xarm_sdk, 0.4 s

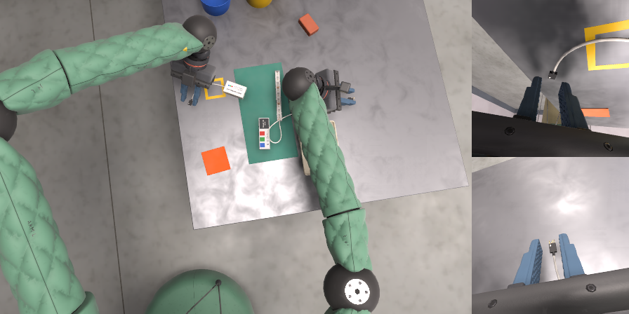R 978 282 26, 60 -55 -58, -67 -74 0, 24. L 644 603 27, -52 -24 -82, 42 -91 0, 25. Camera 517 290 1036, 10 10 -99, 71 -70 0
right.set_servo_cartesian([978.3, 282.1, 25.7, 179.9, -54.2, -42.2])
right.set_gripper_position(189)
left.set_servo_cartesian([643.9, 602.8, 27.3, -180.0, 35.3, 24.8])
left.set_gripper_position(190)

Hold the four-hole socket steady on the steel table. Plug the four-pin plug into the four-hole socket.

right.set_servo_cartesian([977.9, 282.6, 19.6, 180.0, -54.2, -42.3])
left.set_servo_cartesian([644.1, 602.1, 19.7, -180.0, 35.2, 24.8])
